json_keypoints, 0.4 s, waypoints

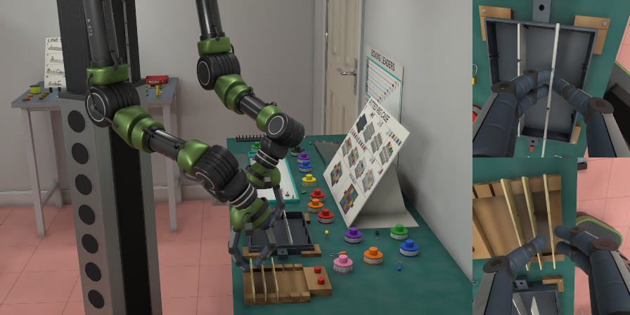R 488 -259 63, 0 0 -100, -86 -51 0, 10, tips 0 -14 145, 12 12 146, -12 13 146. L 422 -41 62, 16 -8 -98, -85 -52 -10, 0, tips 0 8 145, 12 -7 147, -12 -7 147. Base. Camera 1071 -1347 721, -47 83 -32, 87 48 -3
{"right": {"points": [487.9, -259.0, 183.5, 500.7, -251.1, 63.5, 475.1, -266.1, 63.4], "thumb": [0.0, -14.0, 145.2], "index": [11.5, 12.4, 146.5], "middle": [-11.5, 12.9, 146.5]}, "left": {"points": [402.1, -31.7, 180.5, 413.3, -45.9, 61.4, 430.3, -35.5, 63.5], "thumb": [0.0, 7.6, 144.8], "index": [11.5, -6.9, 146.6], "middle": [-11.5, -6.9, 146.6]}, "base": [0.0, 0.0, 0.000]}

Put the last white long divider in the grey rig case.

{"right": {"points": [487.9, -258.9, 183.4, 501.1, -251.0, 63.4, 474.9, -266.4, 63.4], "thumb": [0.0, -14.7, 145.3], "index": [11.5, 13.2, 146.8], "middle": [-11.5, 13.4, 146.8]}, "left": {"points": [404.4, -31.5, 175.2, 414.4, -45.6, 56.0, 431.5, -35.3, 57.9], "thumb": [0.0, -5.3, 138.3], "index": [11.5, 6.0, 140.6], "middle": [-11.5, 5.1, 141.4]}}
